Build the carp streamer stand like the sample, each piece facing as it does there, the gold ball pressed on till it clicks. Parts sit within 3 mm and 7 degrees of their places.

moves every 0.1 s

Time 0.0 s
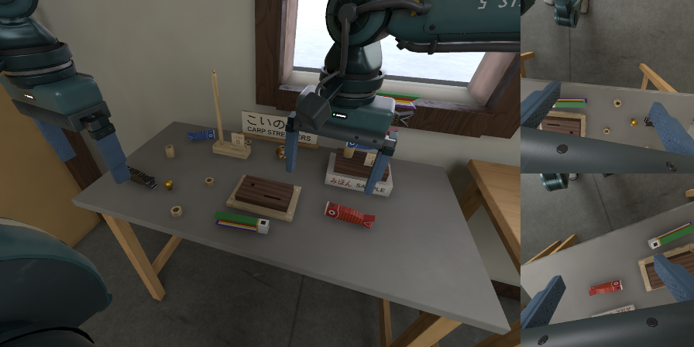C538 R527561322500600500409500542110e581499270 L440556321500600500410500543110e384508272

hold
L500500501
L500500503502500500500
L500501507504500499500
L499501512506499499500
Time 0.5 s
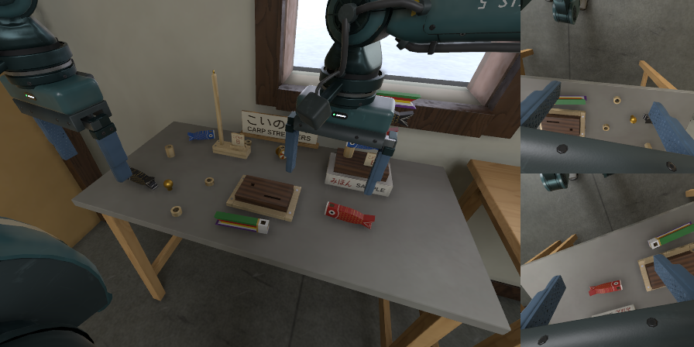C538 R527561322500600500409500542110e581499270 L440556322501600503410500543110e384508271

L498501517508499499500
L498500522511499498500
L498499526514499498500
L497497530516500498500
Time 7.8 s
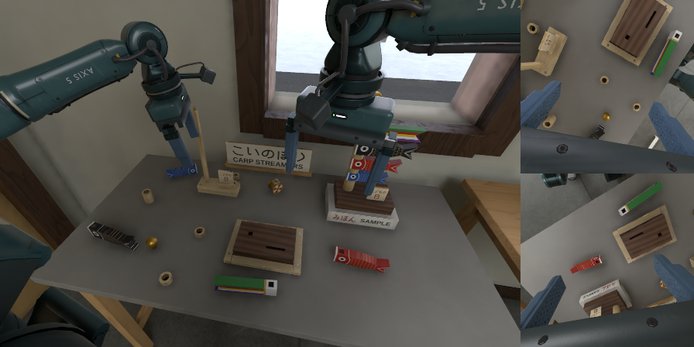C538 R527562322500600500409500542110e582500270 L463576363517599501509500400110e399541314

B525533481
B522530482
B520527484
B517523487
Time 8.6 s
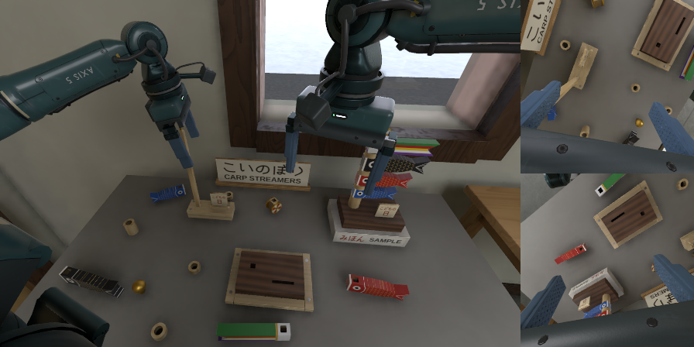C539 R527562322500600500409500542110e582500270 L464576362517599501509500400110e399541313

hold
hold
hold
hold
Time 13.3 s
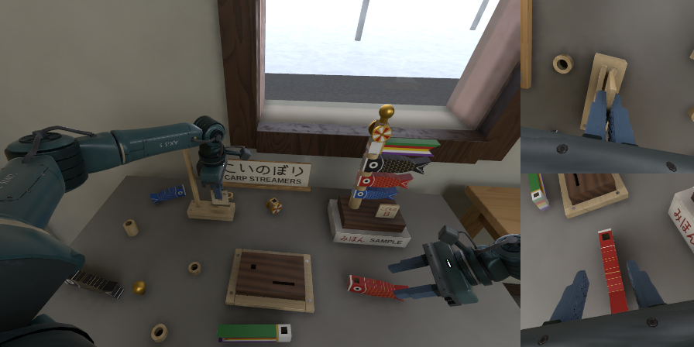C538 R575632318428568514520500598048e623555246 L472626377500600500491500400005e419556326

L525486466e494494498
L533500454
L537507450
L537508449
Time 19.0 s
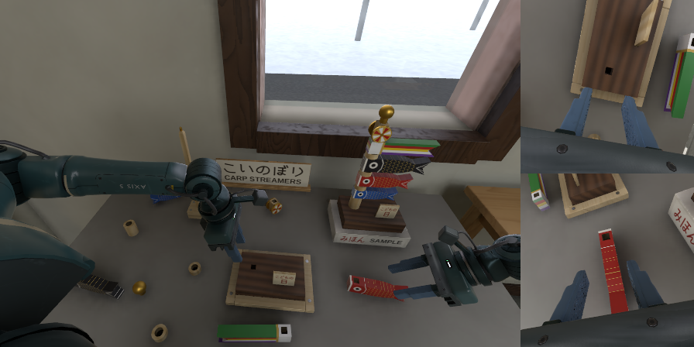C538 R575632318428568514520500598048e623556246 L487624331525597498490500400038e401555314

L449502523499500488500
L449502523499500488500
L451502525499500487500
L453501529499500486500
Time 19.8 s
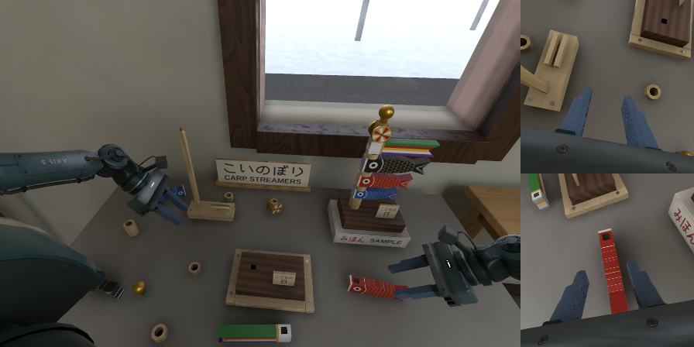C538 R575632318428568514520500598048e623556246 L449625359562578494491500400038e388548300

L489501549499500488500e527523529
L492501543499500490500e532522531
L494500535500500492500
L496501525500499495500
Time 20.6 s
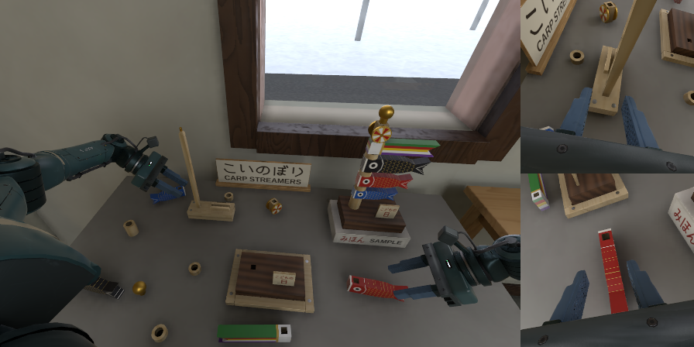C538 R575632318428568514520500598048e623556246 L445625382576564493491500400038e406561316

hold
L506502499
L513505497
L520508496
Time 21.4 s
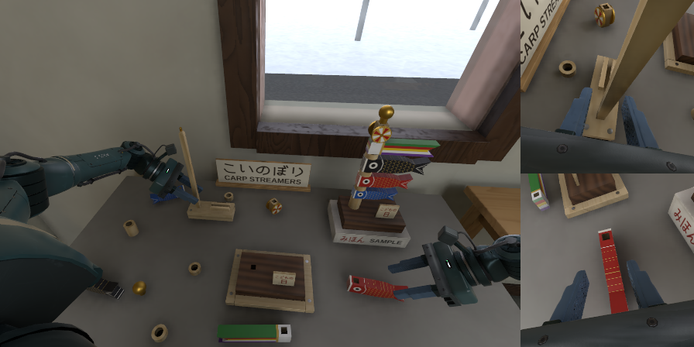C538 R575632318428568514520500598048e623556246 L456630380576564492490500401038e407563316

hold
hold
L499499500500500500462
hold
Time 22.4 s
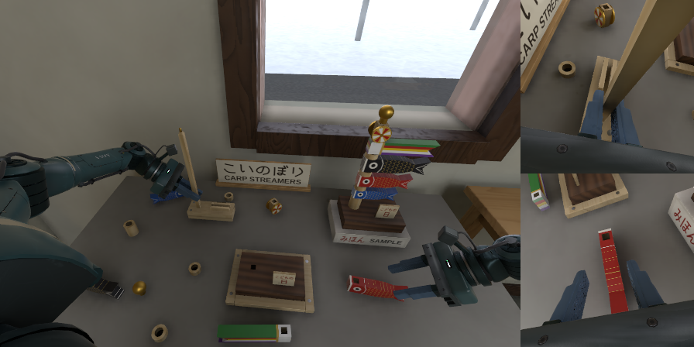C538 R575632318428568514520500598048e623556246 L456630380576564492490500401011e407563316

L500493500
L500484500
L500472500
L502465498500501500500
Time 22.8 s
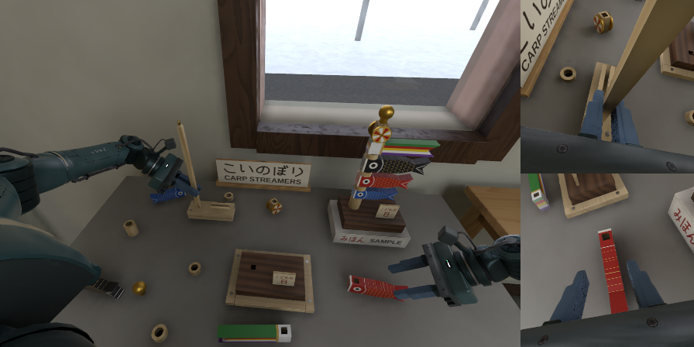C538 R575632318428568514520500598048e623556246 L456624380576565492490500400011e404559315

L508467488500509499500
L515476477499519499500
L521489467500527500500
L525500460500533500500
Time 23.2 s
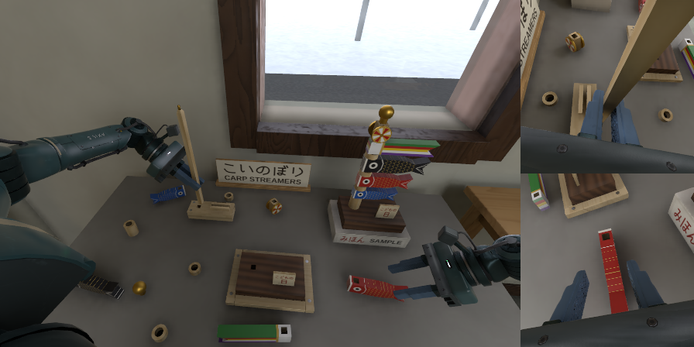C538 R575632318428568514520500598048e623556246 L462613371572564474465500406011e404556316

L525506457500535500500
L524507457500535500500e520503514
L523506457500535501500
L523505459500535501500
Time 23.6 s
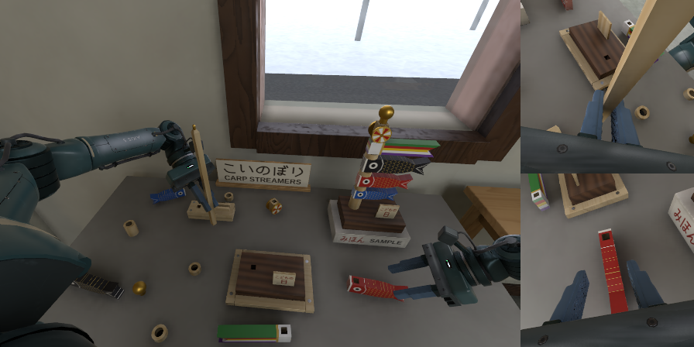C538 R575632318428568514520500598048e623556246 L473615352548565441422500437011e412558321

L523506460499536500500
L522506461499535500500
L521506463500533500500
L518505468500529500500
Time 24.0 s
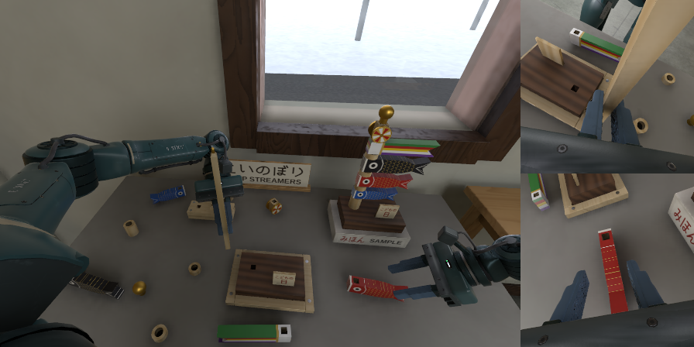C538 R575632318428568514520500598048e623556246 L482618335511564424401500486011e424561327

L513503477500521500500
L508502486500513500500
L504501494500506500500
hold
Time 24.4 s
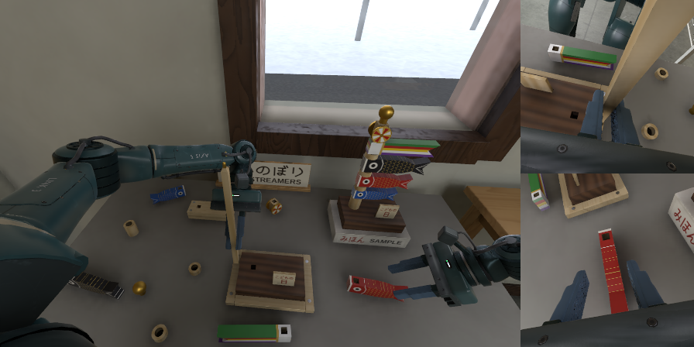C538 R575632318428568514520500598048e623556246 L486619328493564424400500509011e431563329

L500500500
hold
L501500500
L505501499
L510502498e508499503
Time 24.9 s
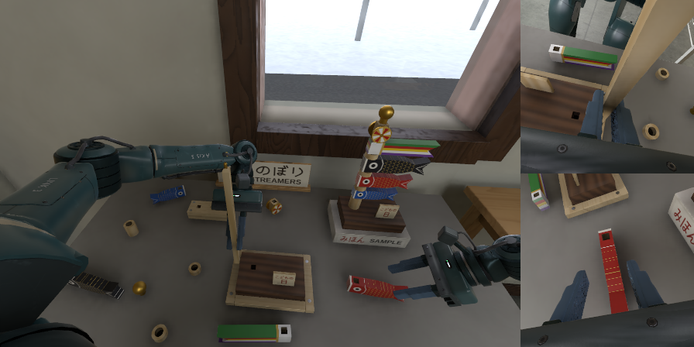C538 R575632318428568514520500598048e623556246 L487619328493564423400500509011e431563329

L517504497
L521505497500501500500
L518505497
L513504497
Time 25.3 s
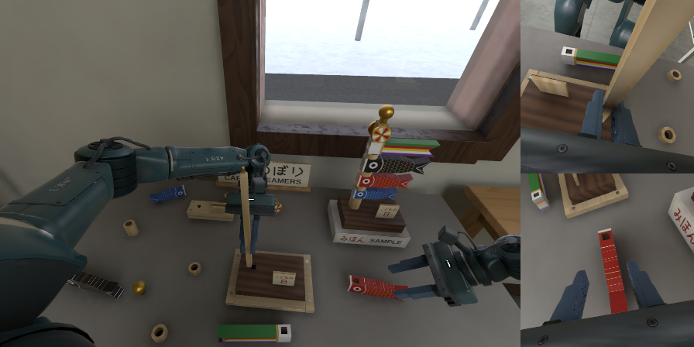C538 R575632318428568514520500598048e623556246 L495621326492564423400500510011e438564330

L506502499501500500500
hold
L500500500
hold
hold
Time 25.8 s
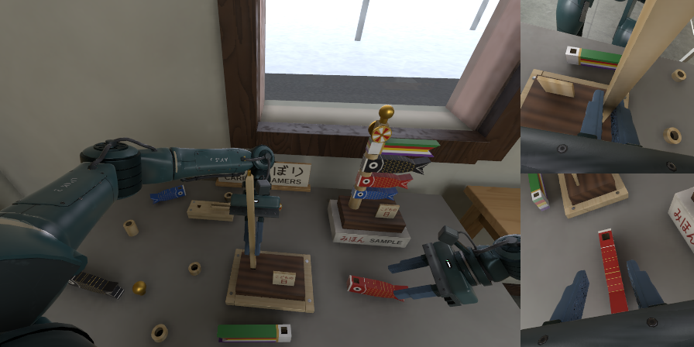C538 R575632318428568514520500598048e623556246 L497621326492565424400500510011e439564330

L500501500
L500503500
L500505500
L500505500
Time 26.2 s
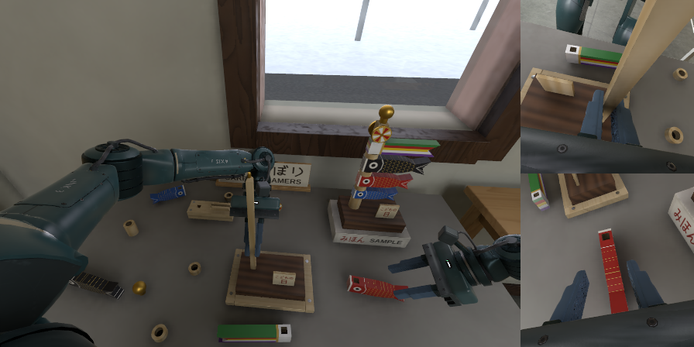C538 R575632318428568514520500598048e623556246 L497623326492565424400500510011e440565330

L500505500
L500506500
L500506500
L500505500
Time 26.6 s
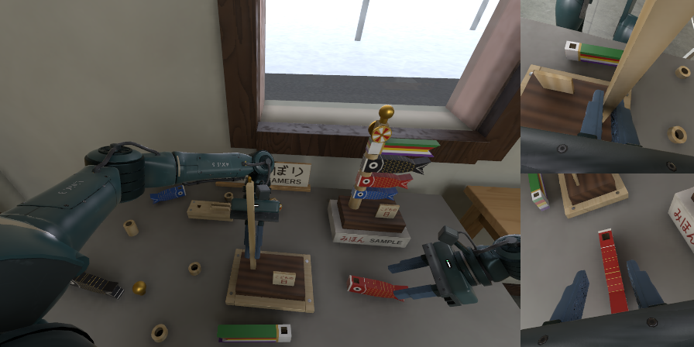C538 R575632318428568514520500598048e623556246 L497625326492564424400500510011e440566330

L500505500
L500506500
L500506500
L500505500
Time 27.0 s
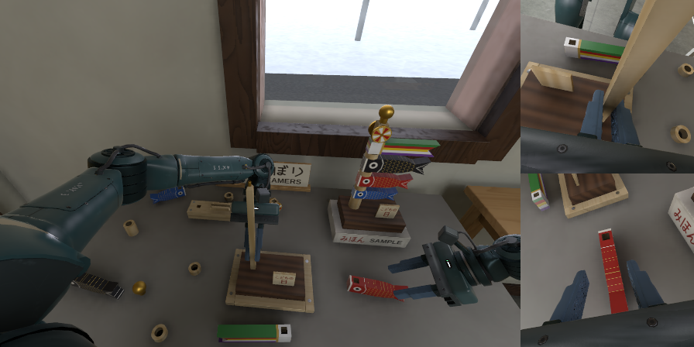C538 R575632318428568514520500598048e623556246 L497628326492564424400500510011e441567330

L500505500
L500506500
L500506500
L500506500
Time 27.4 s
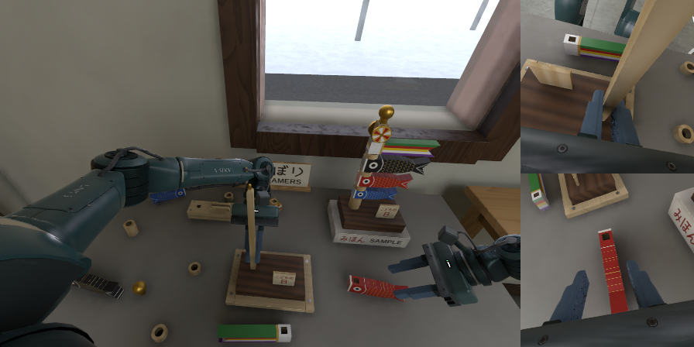C538 R575632318428568514520500598048e623556246 L497630326492564424400500510011e442568330

L500506500
L500500500500500500500
hold
hold
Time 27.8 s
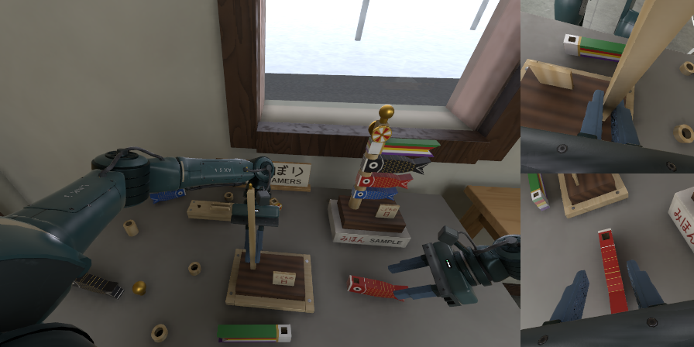C539 R575632318428568514520500598048e623556246 L497630326492564424401500510011e442568329

hold
hold
hold
hold
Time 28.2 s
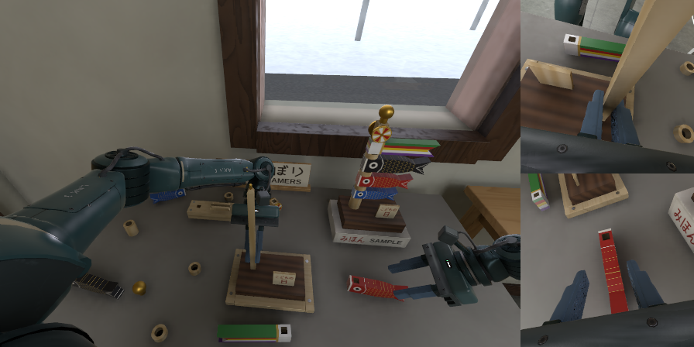C538 R575632318428568514520500598048e623556246 L497630326492564424401500510011e442568329

hold
hold
L500500500500500500516
hold
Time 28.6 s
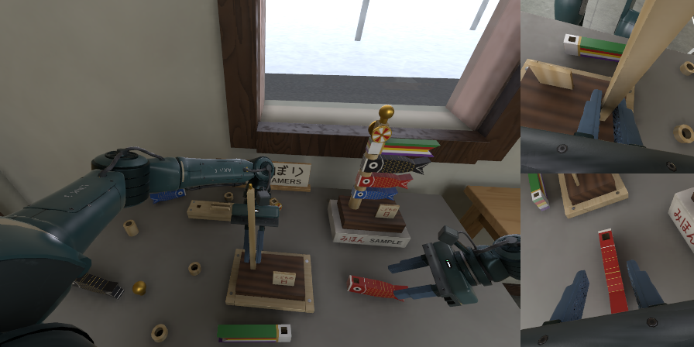C538 R575632318428568514520500598048e623556246 L497630326492564424400500510020e442568329

hold
hold
L500498502
L500494507
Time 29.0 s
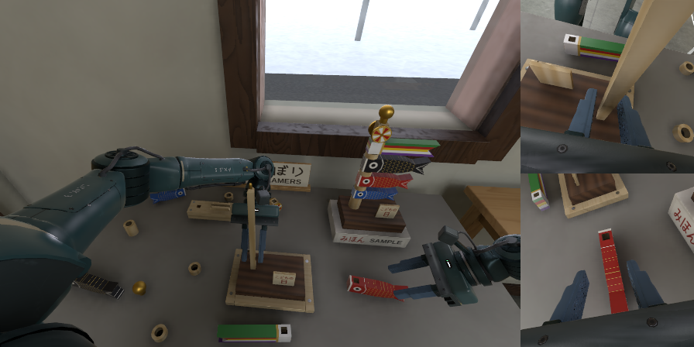C538 R575632318428568514520500598048e623556246 L497629327492564424400500510027e442568330

L501488514
L501480524500499500500
L494479528500493500529
L476488523500482500500
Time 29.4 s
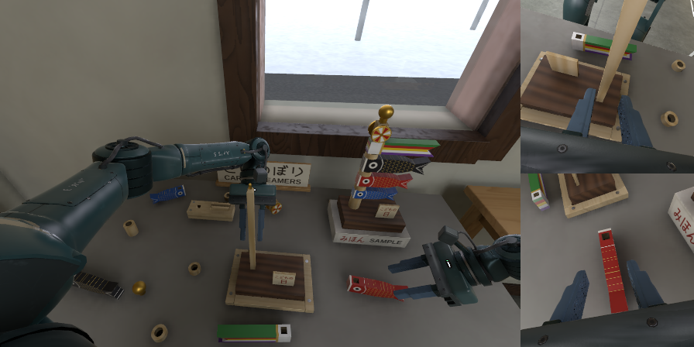C538 R575632318428568514520500598048e623556246 L494621337498564423400500502034e443564331

L459498517500473500500
L451504512501468500500
L450506511501467500500
L449506511500466500500
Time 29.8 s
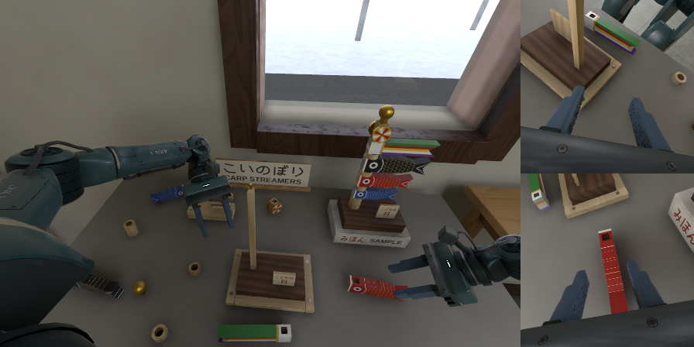C538 R575632318428568514520500598048e623556246 L473623342534565432411500455056e417562323

L449507512500466500500
L448507513501466500500
L447506513501467500500
L446507513500467500500
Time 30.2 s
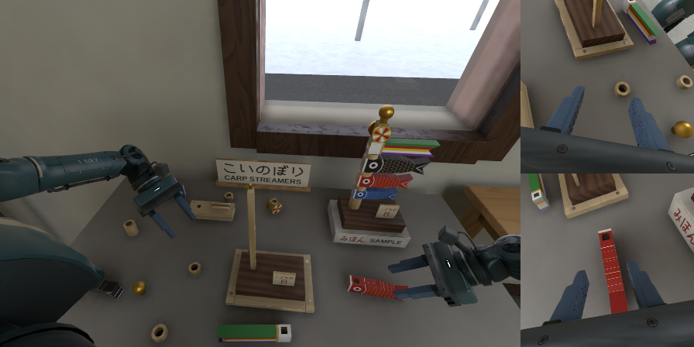C538 R575632318428568514520500598048e623556246 L450626347563565459445500416056e396556309

L446507514500466501500
L445507514500466501500
L444507514501467500500
L444507515501467500500
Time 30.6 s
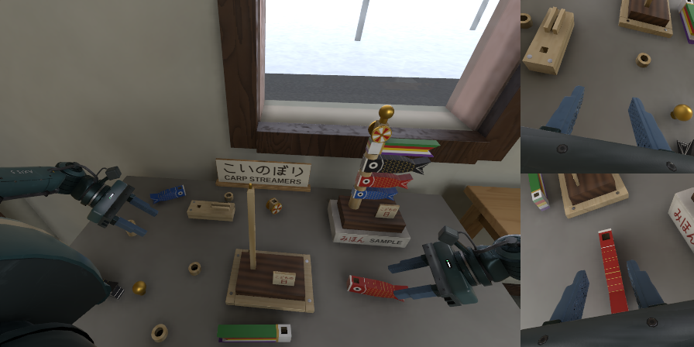C538 R575632318428568514520500598048e623556246 L426629353575566496494500400056e386548297

L445506514500467501500
L447506513500469501500
L454505511500474500500
L468504508500482500500
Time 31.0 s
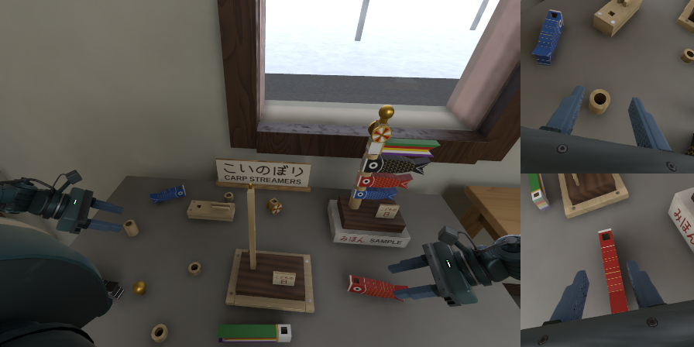C538 R575632318428568514520500598048e623556246 L405632359569567527537500407056e384543292

L482502505500490500500
L493501502500495500500
hold
hold
hold
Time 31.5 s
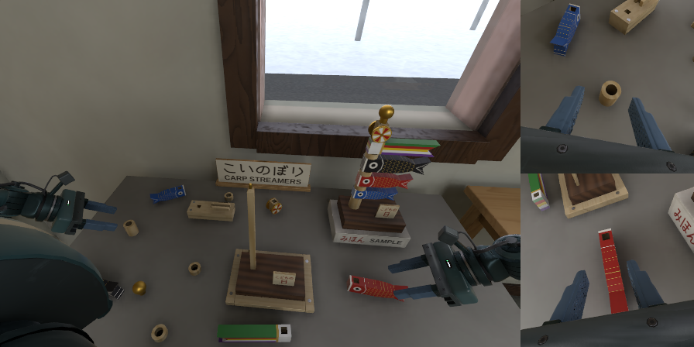C538 R575632318428568514520500598048e623556246 L402632359567567532543500410056e383542292

hold
L501500500
hold
L501500500
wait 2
L505507501
L510515501
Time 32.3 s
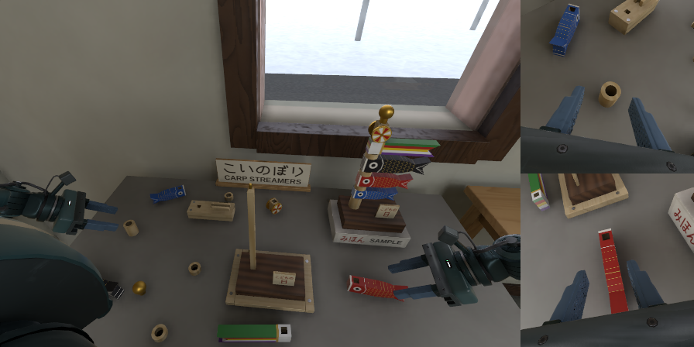C538 R575632318428568514520500598048e623556246 L403633360567567532543500410056e383543292

L514522502
L515525503
L513523504
L509517503
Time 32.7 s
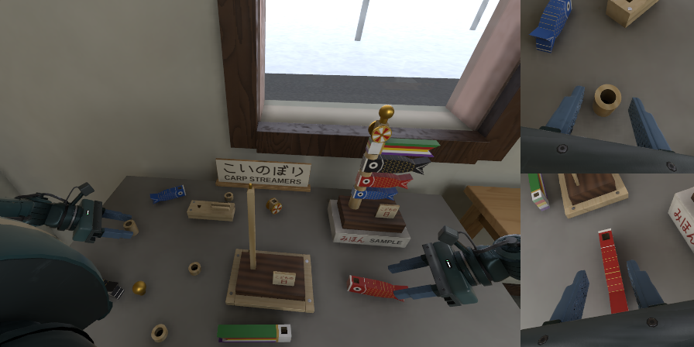C538 R575632318428568514520500598048e623556246 L409643361568567532543500410056e386550295

L505509502
hold
hold
L500499500500501500460
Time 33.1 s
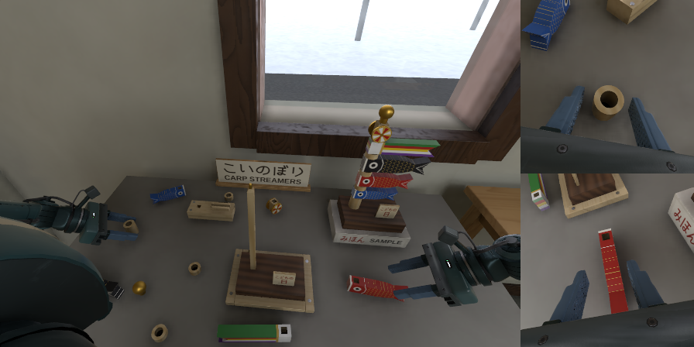C538 R575632318428568514520500598048e623556246 L410646361567567532543500410056e386552296

L500499500500501500460
L500500500500500500460
L500500500500500500460
L500500500500500500467
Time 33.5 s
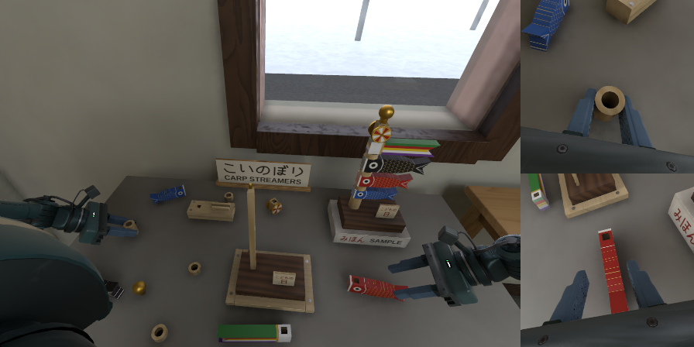C538 R575632318428568514520500598048e623556246 L410645361568567531542500409029e387552296

L500500500
hold
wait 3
L499500500
hold
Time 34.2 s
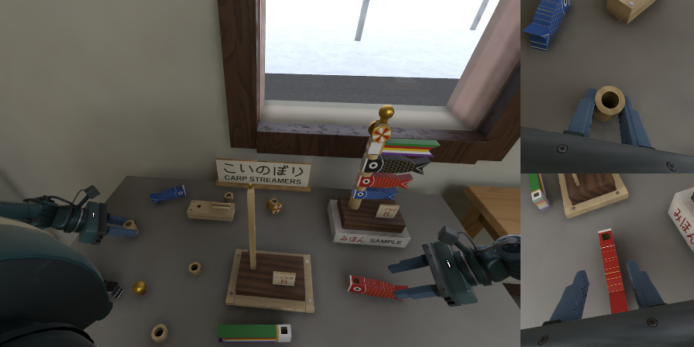C538 R575632318428568514520500598048e623556246 L410645361568567531542500409028e387552296

hold
hold
L500493500
L500483500
L503472499500501500500
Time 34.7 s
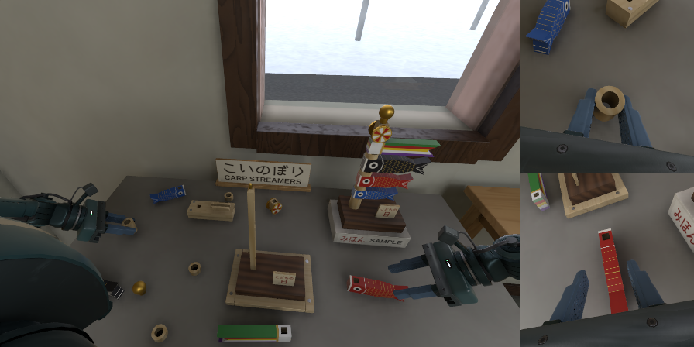C539 R575632318428568514520500598048e623556246 L410642361568567531542500409028e386549295

L509464497500503500500
L520460494500507500500
L530459490500512500500
L538460488500515500500
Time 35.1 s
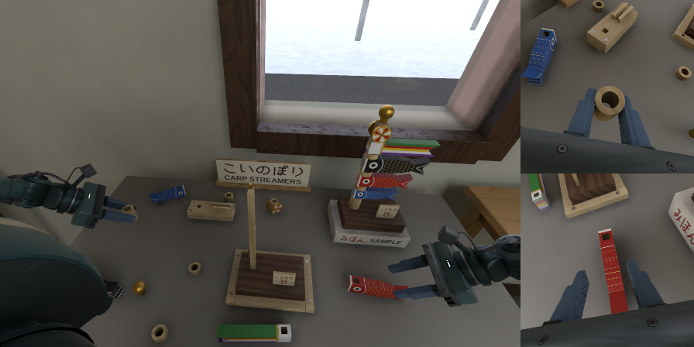C538 R575632318428568514520500598048e623556246 L418625359570567524532501405028e382537290

L543462486499516500500
L545463485499517499500
L544463485500517499500
L543463486500517499500
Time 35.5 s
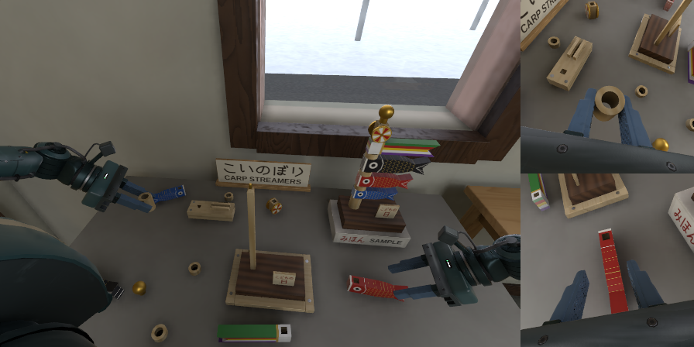C538 R575632318428568514520500598048e623556246 L437609352574567506508500400028e382532287

L543462485500517500500
L544463485500517500500
L543463486499517499500
L543462485499517499500
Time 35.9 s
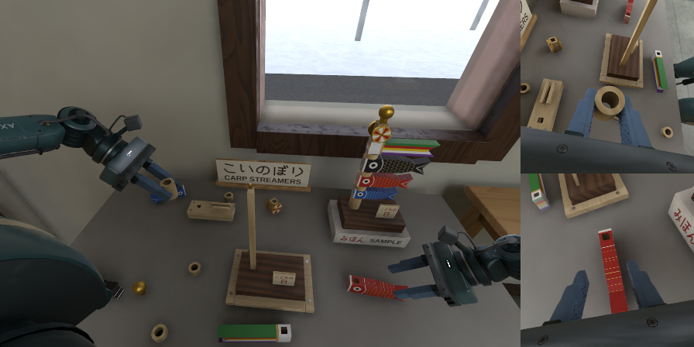C538 R575632318428568514520500598048e623556246 L456592346573567486482500402028e382534290

L543463485500516499500
L542463485500516499500
L542463485499517499500
L540465486499516500500e528526537
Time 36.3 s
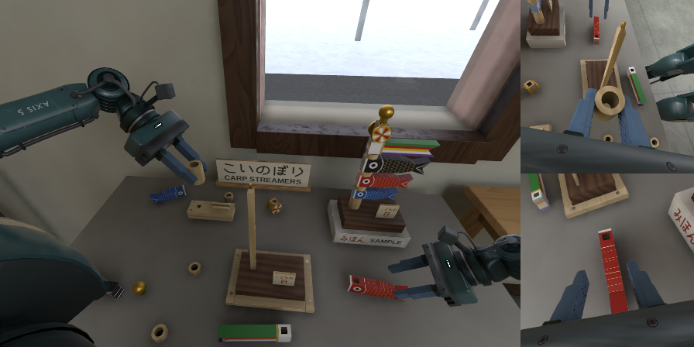C538 R575632318428568514520500598048e623556246 L475575340567567468457500410028e389547301

L535468488500514500500e530519534
L525476491500510499500e525513525
L516486495500506499500e516506515
L507494498500503500500
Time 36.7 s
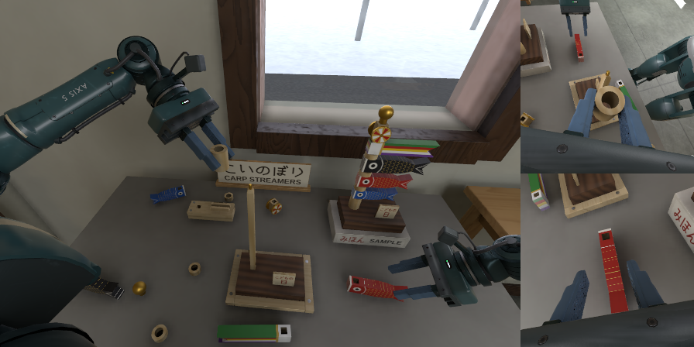C538 R575632318428568514520500598048e623556246 L486565336561567458443500418028e399553312

hold
hold
L500500500
L501500499
L507501496
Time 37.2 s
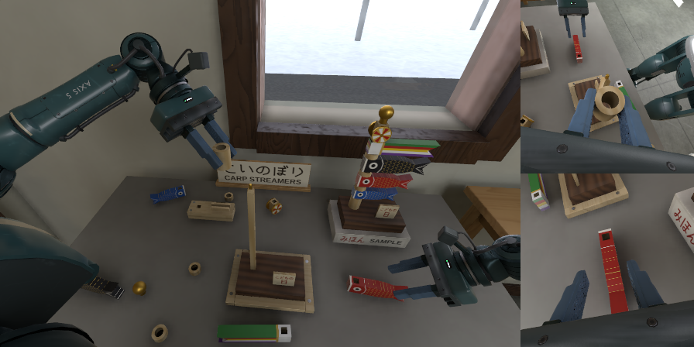C538 R575632318428568514520500598048e623556246 L487565336560567457443500418028e400553313

L514502491
L521503486499500500500
L525504484
L521508486
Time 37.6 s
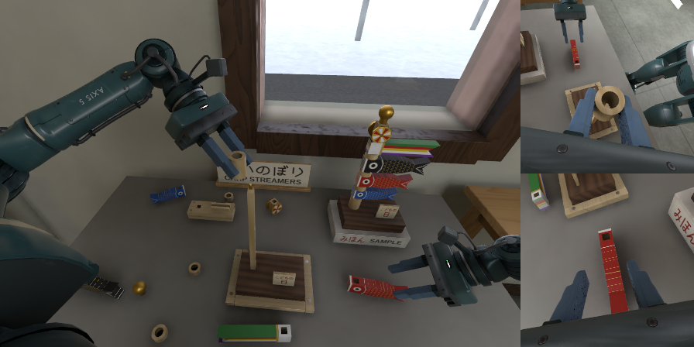C538 R575632318428568514520500598048e623556246 L495566330560567457443499418028e403555315

L514513491500501499500
L506517496
L501519499
L500523500
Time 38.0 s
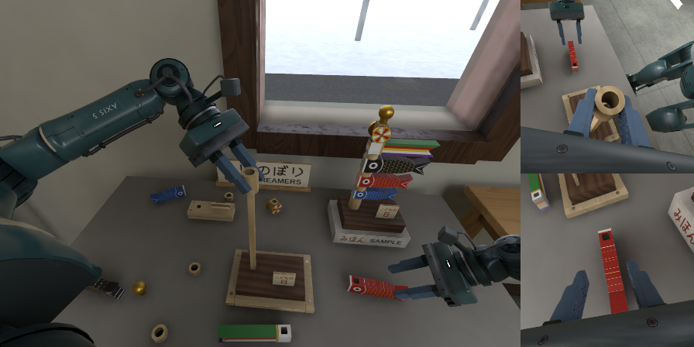C538 R575632318428568514520500598048e623556246 L499573328561566456442500419028e404558315

L500530500
L500540500
L500548501
L500552501
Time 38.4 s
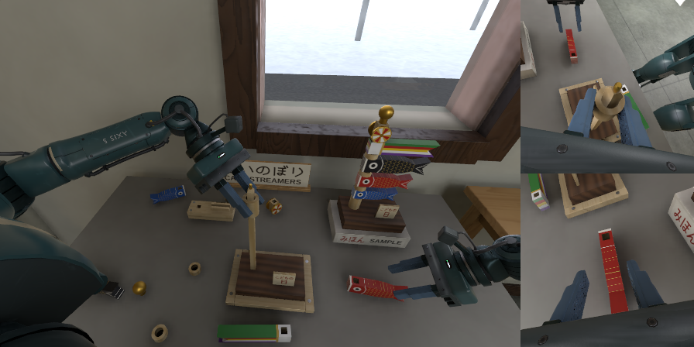C538 R575632318428568514520500598048e623556246 L499590328561566456442499419028e402562312

L499553500500499501500
L499553500
L500553500
L500553500
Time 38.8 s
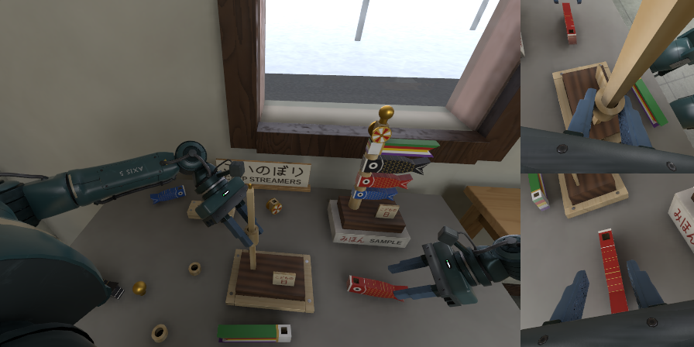C538 R575632318428568514520500598048e623556246 L499613328561566456442499418028e403570310

L500552500
L500544501
L499535500
L499525500
